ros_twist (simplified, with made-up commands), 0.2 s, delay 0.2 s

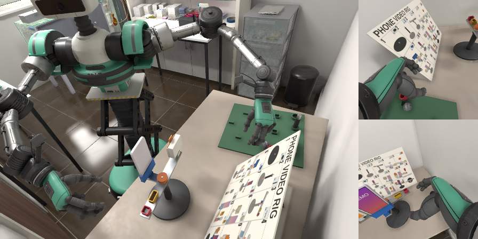R 610 164 212, -31 70 -64, 92 40 -1, 72, tips 14 3 124, 24 90 126, 6 91 125, -10 40 66, -21 39 60. L 351 621 147, 7 -34 -94, -98 -18 -1, 50, tips 15 -14 125, 24 -79 126, 6 -79 125, -10 -40 66, -21 -39 59. Base. Camera 869 475 721, -72 -14 -68, -7 99 -12

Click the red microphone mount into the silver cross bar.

right_twist: {linear: {x: 0.000, y: 0.000, z: 0.000}, angular: {x: 0.00, y: 0.00, z: 0.00}}
right_gripper: {position: 0.072}
right_thumb: {thumb_x: 0.000, thumb_y: 0.000, thumb_z: 0.000}
right_index: {index_x: 0.000, index_y: 0.000, index_z: 0.000}
right_middle: {middle_x: 0.000, middle_y: 0.000, middle_z: 0.000}
right_ring: {ring_x: 0.000, ring_y: 0.000, ring_z: 0.000}
right_little: {little_x: 0.000, little_y: 0.000, little_z: 0.000}
left_twist: {linear: {x: -0.020, y: 0.089, z: -0.055}, angular: {x: -0.09, y: -0.04, z: 0.71}}
left_gripper: {position: 0.050}
left_thumb: {thumb_x: 0.000, thumb_y: 0.000, thumb_z: 0.000}
left_index: {index_x: 0.000, index_y: 0.000, index_z: 0.000}
left_middle: {middle_x: 0.000, middle_y: 0.000, middle_z: 0.000}
left_ring: {ring_x: 0.000, ring_y: 0.000, ring_z: 0.000}
left_little: {little_x: 0.000, little_y: 0.000, little_z: 0.000}
cmd_vel: {linear: {x: 0.000, y: 0.000}, angular: {z: 0.00}}
